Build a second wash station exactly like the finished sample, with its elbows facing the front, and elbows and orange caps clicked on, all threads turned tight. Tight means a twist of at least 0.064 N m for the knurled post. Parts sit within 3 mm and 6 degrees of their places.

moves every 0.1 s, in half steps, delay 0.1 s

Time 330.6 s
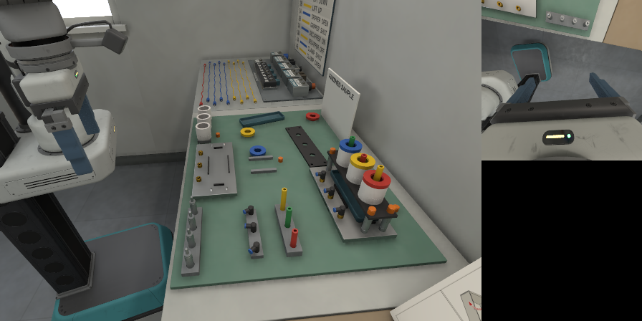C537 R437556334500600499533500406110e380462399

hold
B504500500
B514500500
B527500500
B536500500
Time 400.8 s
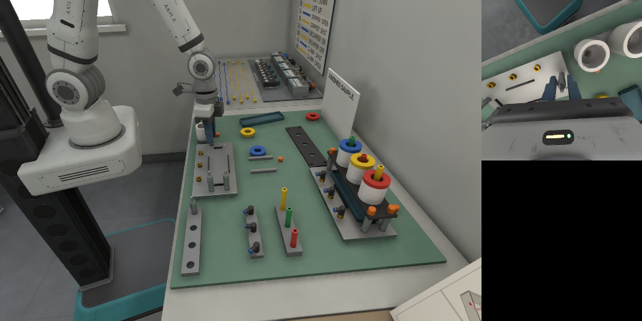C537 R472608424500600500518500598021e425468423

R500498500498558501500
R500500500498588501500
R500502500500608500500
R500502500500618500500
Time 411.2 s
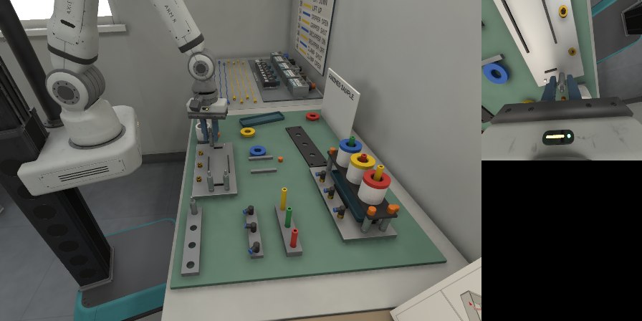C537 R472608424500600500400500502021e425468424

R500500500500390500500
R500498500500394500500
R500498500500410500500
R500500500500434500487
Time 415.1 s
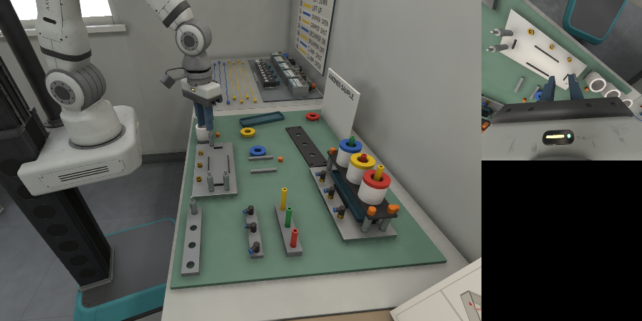C537 R471589409500600500424500565026e408462419

R495504422498402501500
R495504422498402501500
R497504421500402500500
R495504420500402500500
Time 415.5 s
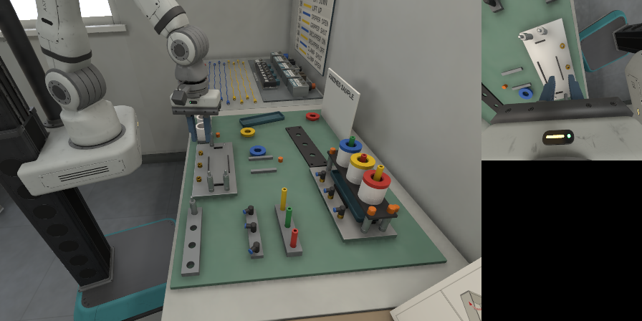C537 R470590393500600500400500502026e410463414

R495504420499402498500
R495502422499402498500
R497502421499402498500
R495504422498402501500
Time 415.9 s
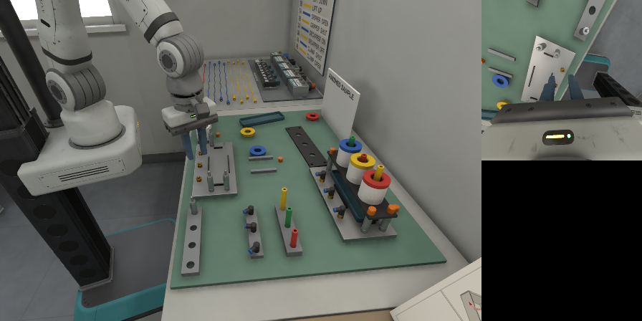C537 R469591377500600500421501439026e412465407

R497504421498402501500
R495508425500410500500
R496518430500424500500
R497534444499446498500
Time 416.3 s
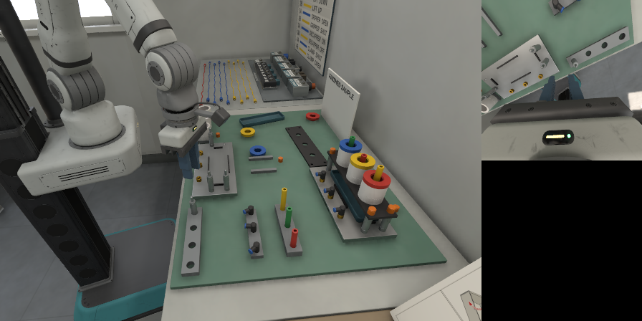C537 R468592361500600500476500403026e415467400

R500550467497472500500
R499560488
R499564498
R500560500
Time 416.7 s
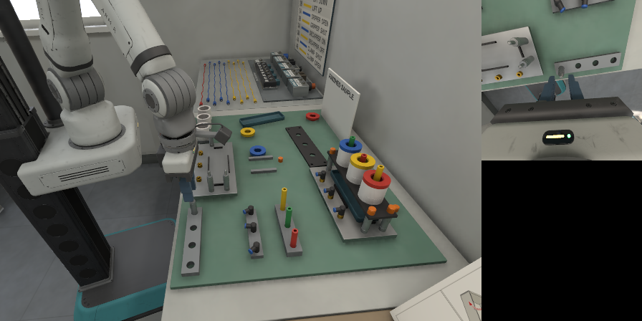C537 R468601353500600500501500400026e420472392

R500548500
R501532502
hold
R500504500
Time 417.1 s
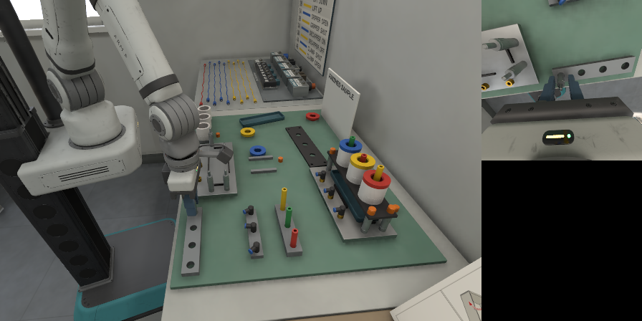C537 R468611353500600500500500400026e426476388

hold
hold
R500498500500500500484
hold
hold
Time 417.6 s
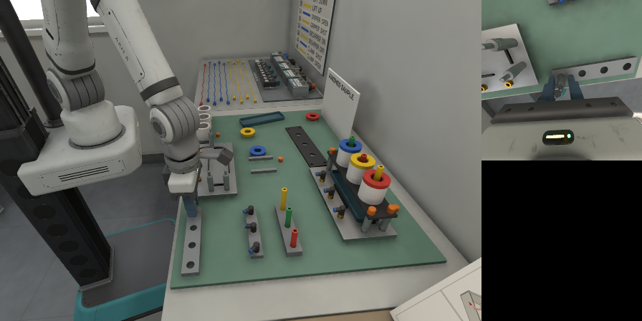C537 R468612353500600500500500400024e426476387

hold
hold
hold
R500488500500500500497
R500466500500500500497
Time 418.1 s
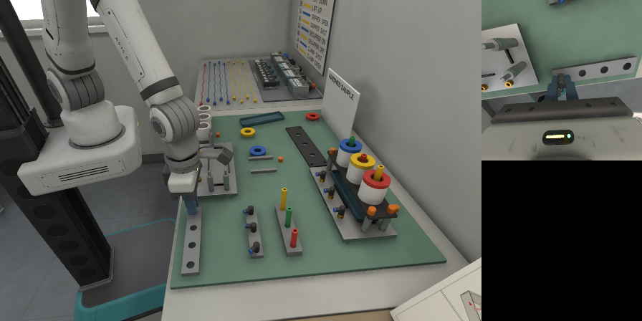C537 R468611353500600500500500400013e426476387

R502444516500480500497
R506432541500442500506
R513434569500408500500
R517444586502392499500
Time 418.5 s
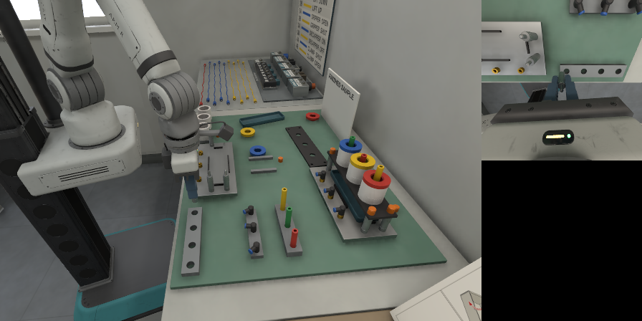C537 R469600358500600499526499403013e421472393

R518464595503386500500
R518486598501384502500
R519506599500384500500
R519516602502384499500
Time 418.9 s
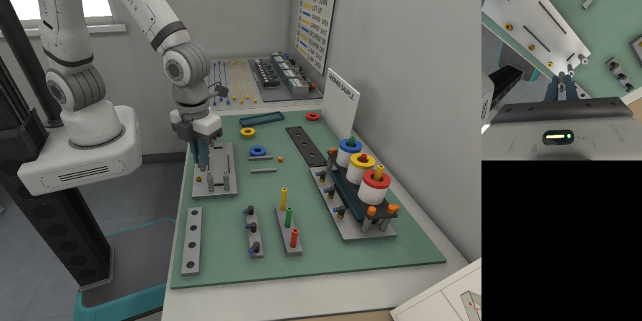C537 R473594377500600499587500451013e417467405

R519520602502386499500
R519522602502386499500
R521522601502384499500
R521522601501384502500
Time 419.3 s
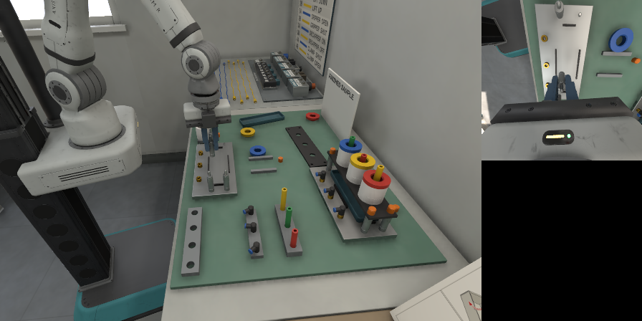C537 R477598398500600500596500529013e419467412

R521522601501384502500
R521520601502386499500
R517518586502402499500
R512514564502428499500
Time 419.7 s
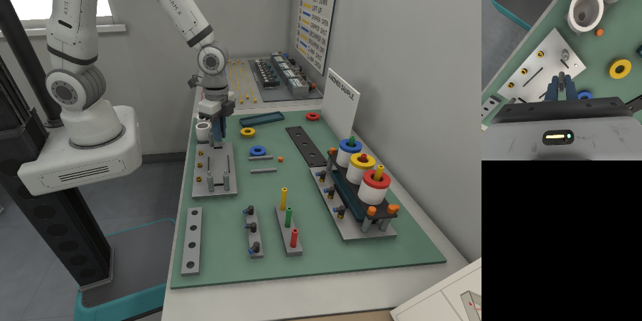C537 R481602418500600499545501589013e425468420

R508508537503456500500
R504502515503480500500
R500500503
hold
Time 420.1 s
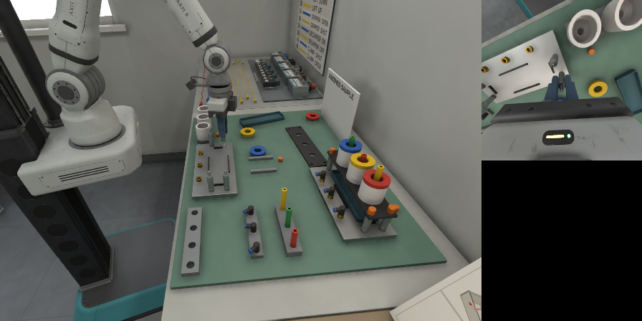C537 R482604425500600500519500598013e427469424

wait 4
R500502500
R502506499
R502510499
R502512499
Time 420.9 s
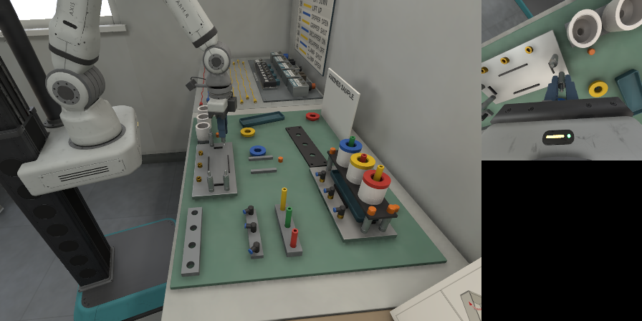C537 R482605425500600500520500598013e428470424

R500512500499500498500
R500510500
R500510500
R500500500
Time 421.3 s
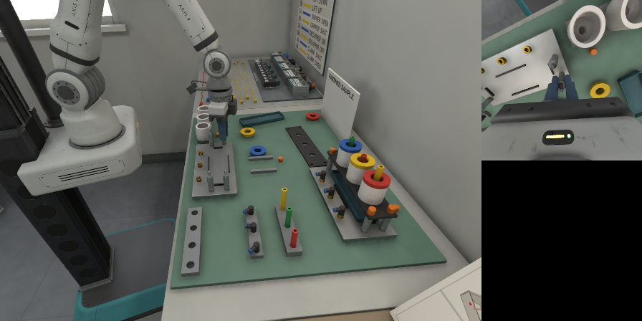C537 R482607425500600500519500598013e430471424

hold
hold
hold
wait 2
R500498500500504500500
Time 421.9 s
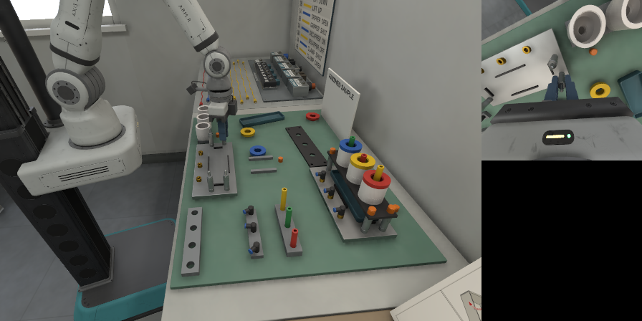C537 R482607425500600500519500598013e430471424

R500500500500528500500
R500500500500556500500
R499500498500586500500
R499500498500606500500
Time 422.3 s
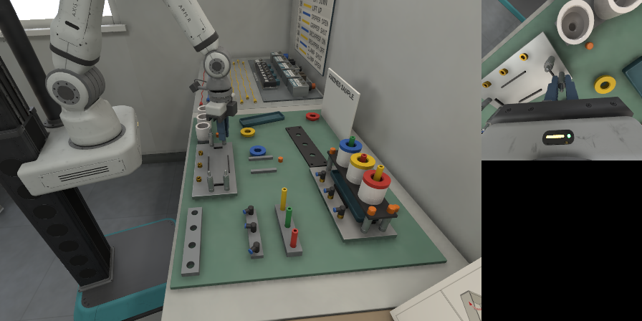C537 R482607425500600500544500590013e430471424

R499500498500616500500
R500500500500618500500
R500500500500618500500
R500500500500618500500
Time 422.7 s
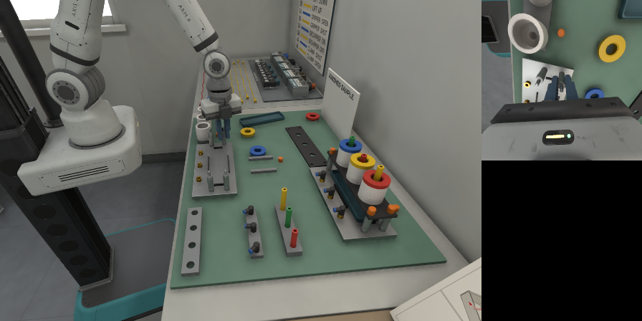C537 R482607425500600500595500531013e430471424

R500500500500618500500
R500500500500618500500
R500500500500620500500
R500500500500620500500
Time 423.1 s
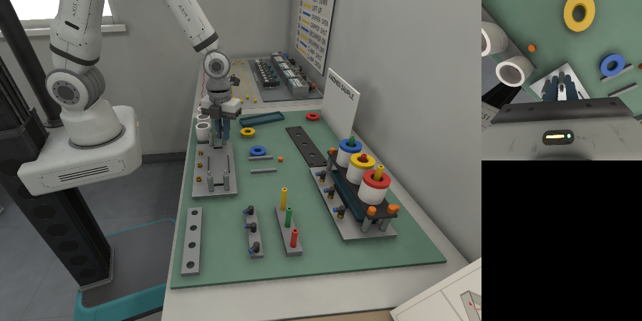C537 R482607425500600500587500451013e430471424

R500500500500618500500
R500500500500618500500
R500500500500618500500
R500500500500618500500
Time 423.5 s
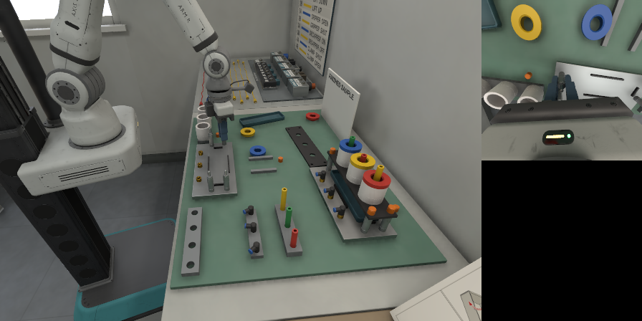C537 R482607425500600500522500403013e430471424

R500500500500618500500
R500500500500618500500
R500500500500618500500
R502500499500620500500
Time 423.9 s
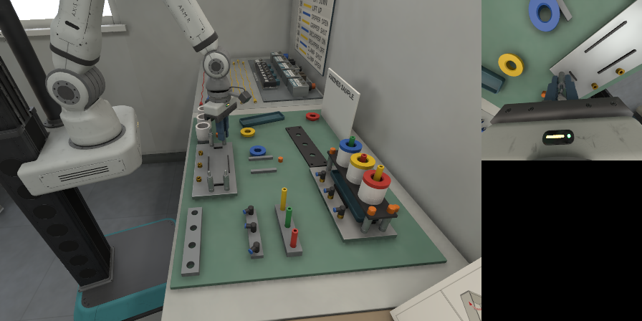C537 R482607425500600500444500417013e430471424

R502500499500620500500
R502500499500618500500
R502500499500618500500
R502500499500618500500
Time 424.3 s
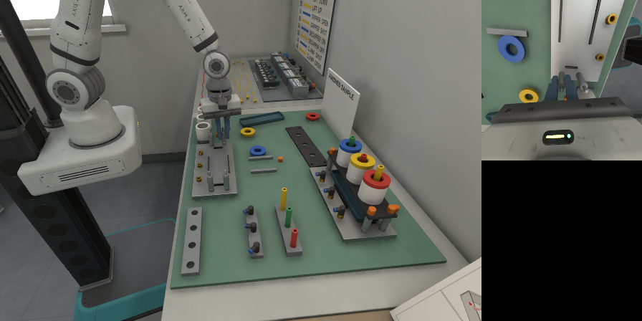C537 R482607425500600500401500486013e430471424

R502500499500618500500
R500500497500618500500
R500500497500618500500
R499500498498616501500
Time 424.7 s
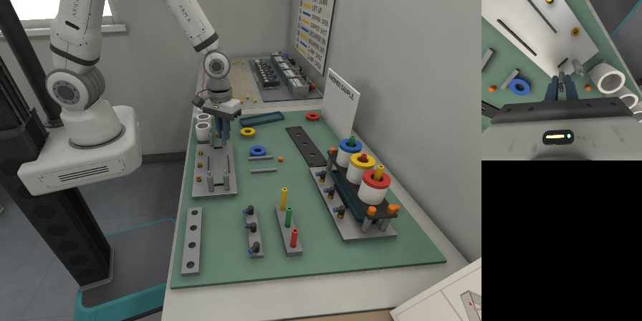C537 R482607425500600500423500563013e430471424

R499500498498600501500
R499500498500574500510
R499500498500518500508
R499500498500462500500
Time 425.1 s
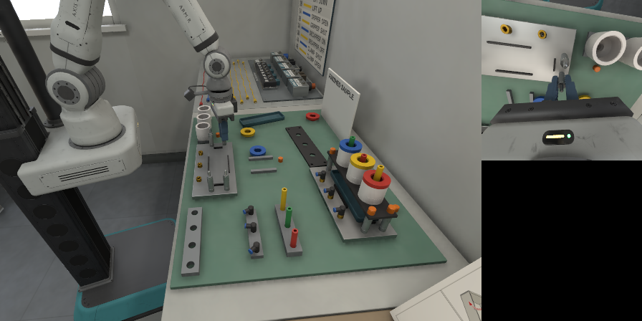C537 R482607425501600500473500596013e430471424

R499500498500416500500
R500500500500394500500
R500500500500384500500
R500500500500382500500
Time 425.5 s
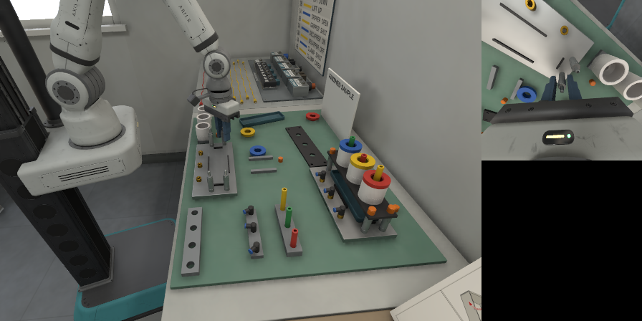C537 R482608425500600500424500565021e430471424

R500498500500380500500
R500498500500380500500
R500500500500380500500
R500500500500382500500
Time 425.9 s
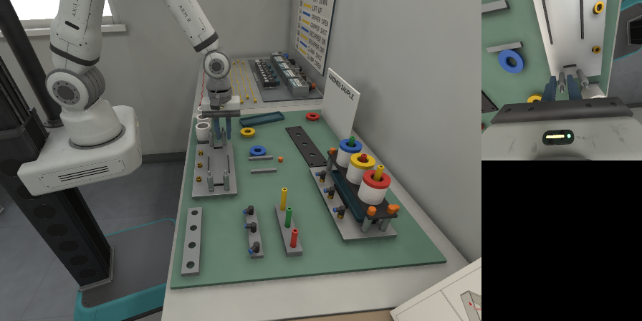C537 R482607425500600500401500488021e430471424

R500500500500382500500
R500500500500382500500
R500500500500380500500
R500500500500380500500
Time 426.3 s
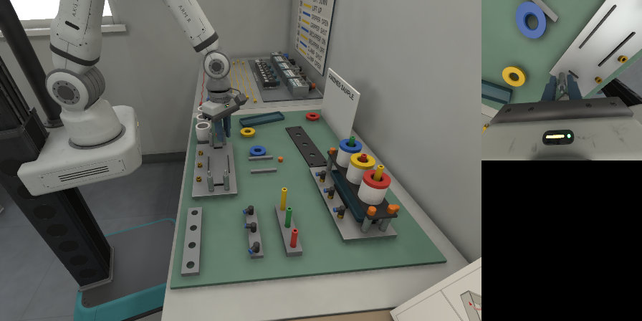C537 R482607425500600500442500419021e430471424

R500500500500382500500
R500500500500382500500
R500500500500382500500
R499498498500380500500
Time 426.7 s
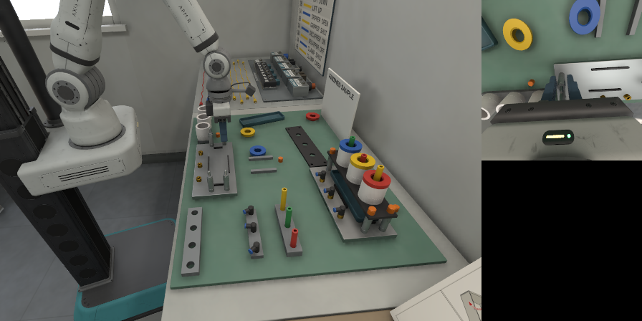C537 R482608425500600500521500402021e430471424

R497498500500380500500
R498500501500382500500
R500500500500382500500
R502500499500380500500
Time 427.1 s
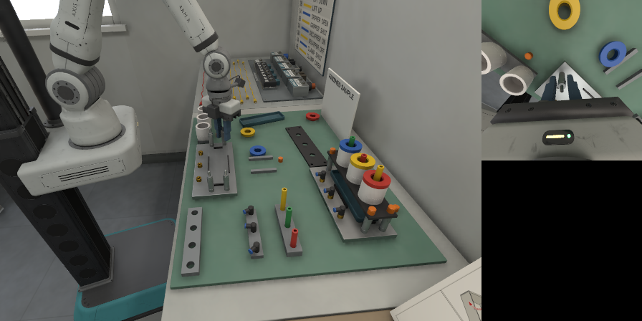C537 R482607425500600500586500449021e430471424

R500500500500380500500
R500500500500382500500
R500500500500382500500
R500500500500382500500
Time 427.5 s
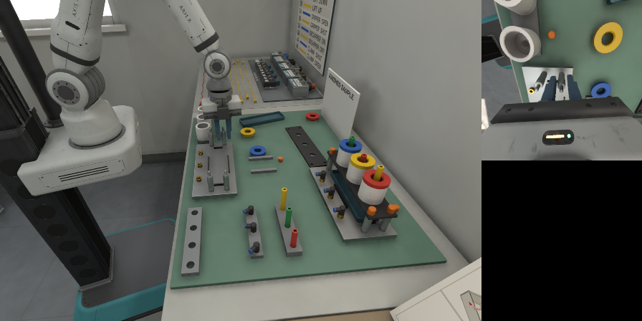C537 R482607425500600500595500530021e430471424

R500500500500380500500
R500500500500384500500
R500498500500400500500
R500498500500422500500
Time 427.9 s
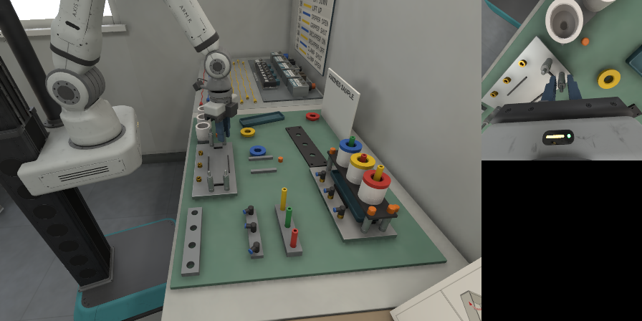C537 R482608425500600499544501590021e431471424

R500500500500454500500
hold
hold
hold
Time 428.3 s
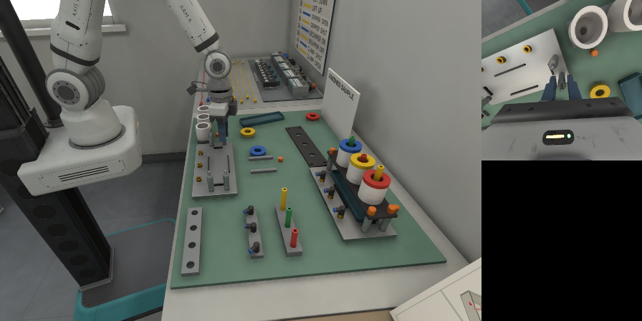C537 R482608425500600499517501598021e431471424

R497498500500528500489
R500498500500558500500
R500500500500588500500
R500500500500606500500
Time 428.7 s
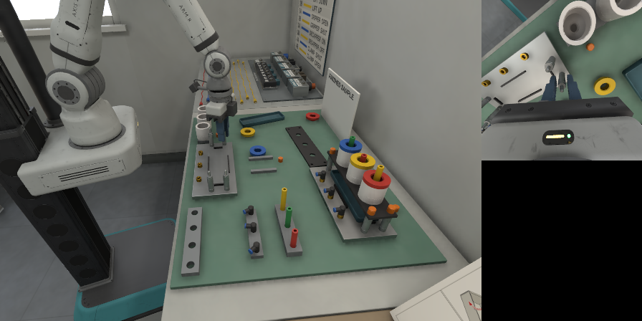C537 R482607425500600499542501591016e430471424

R500500500500616500500
R500500500500620500500
R500500500500620500497
R500500500500618500497
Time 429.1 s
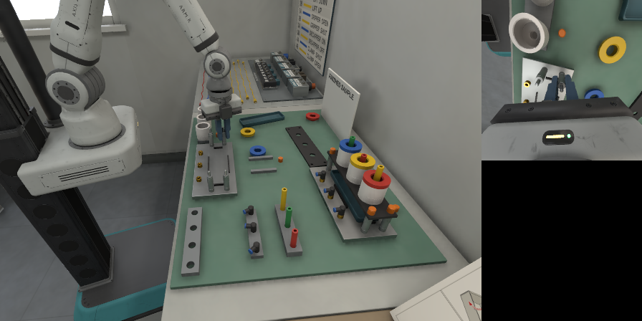C537 R482607425500600500595500532013e430471424

R500500500500618500497
R500500500500620500497
R500500500500620500497
R500500500500618500497
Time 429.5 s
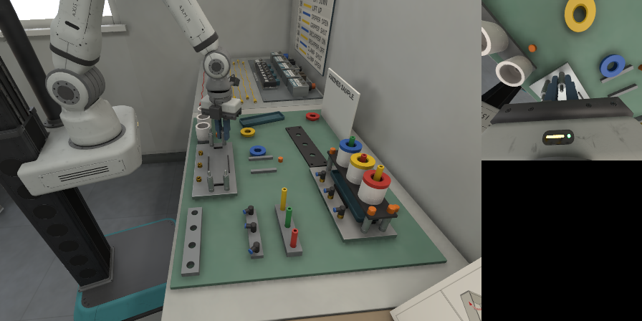C537 R482607425500600500588500452013e430471424

R500500500498618501497
R500500500498618501497
R502500499500620500506
R502500499500620500500
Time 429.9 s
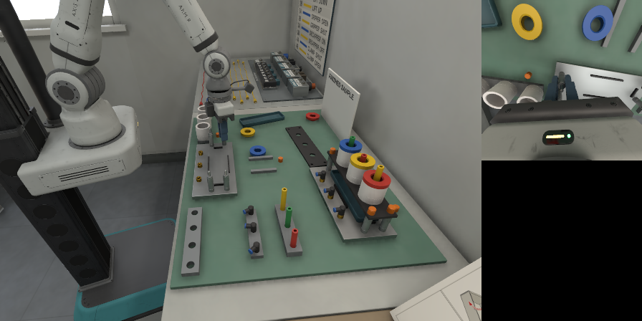C537 R482607425500600500524500403013e430471424

R502500499500620500500
R502500499500618500500
R502500499500618500500
R502500499500618500500
